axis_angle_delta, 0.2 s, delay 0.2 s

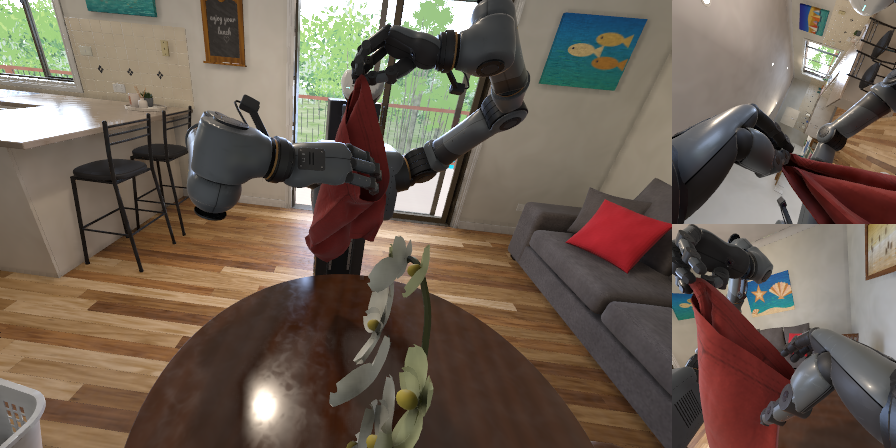R 521 -120 1161, -70 45 -56, 34 89 29, 84, tips 17 -3 124, 28 96 125, 6 99 125, -17 97 121. L 422 -87 1318, 6 -78 -62, 59 53 -61, 0, tips 15 -46 120, 24 -55 125, 6 -56 125, -13 -49 121. Camera 1040 -213 1327, -88 15 -45, 12 99 9

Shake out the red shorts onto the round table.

right position: -1.5 0.9 -0.8; gripper: 7.4; thumb: 0.0 0.5 0.0; index: 0.0 -0.5 0.0; middle: 0.0 -0.6 0.0; ring: 0.0 -0.6 0.0
left position: -0.1 0.0 0.0; rotation: 0.46 -0.59 0.66 0.2; thumb: 0.6 -2.3 -1.2; index: -0.2 1.9 -0.9; middle: 0.0 1.1 -0.5; ring: 0.0 0.0 0.0
